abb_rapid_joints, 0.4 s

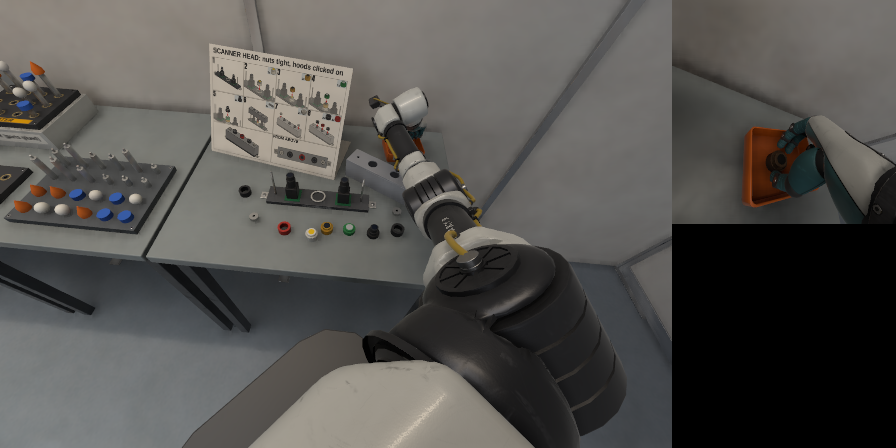R joints 37 43 46 9 -61 46, 470 -711 852, 0 0 -100, 39 -92 0, 35, tips 15 22 124, 24 72 125, 6 72 125, -10 40 64, -22 40 56. Torso joints 344. Base. Head -41 53. Camera 66 -55 1435, 42 -40 -82, -66 -75 2
MoveAbsJ [36.9,43.1,45.6,8.6,-61.0,45.6], vmax, fine, tool0;
g_MoveTo 34.9;
Set_thumb [14.5,22.1,124.3];
Set_index [23.7,71.9,125.3];
Set_middle [5.9,72.1,125.0];
Set_ring [-9.9,40.5,64.3];
Set_little [-21.9,39.7,56.5];
Set_torso [344.2];
Set_base [0.0,0.0,0.0];
Set_head [-41.2,52.8];

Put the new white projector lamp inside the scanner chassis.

MoveAbsJ [35.9,45.7,53.0,11.1,-67.9,45.5], vmax, fine, tool0;
g_MoveTo 34.8;
Set_thumb [14.8,22.6,124.3];
Set_index [23.6,72.0,125.3];
Set_middle [6.6,71.9,125.7];
Set_ring [-9.9,40.5,66.3];
Set_little [-21.7,39.7,58.9];
Set_base [-0.1,0.0,0.0];
